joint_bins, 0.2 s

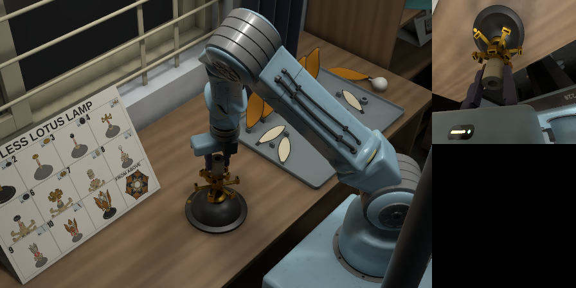R joints -39 42 -45 128 48 39 146, 455 31 171, 0 0 -100, -45 -89 0, 32. Torso joints 532. Base. Camera -205 781 1139, 50 -54 -67, -73 -69 2

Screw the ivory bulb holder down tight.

134 126 134 127 124 124 110 160 128 128 128 128
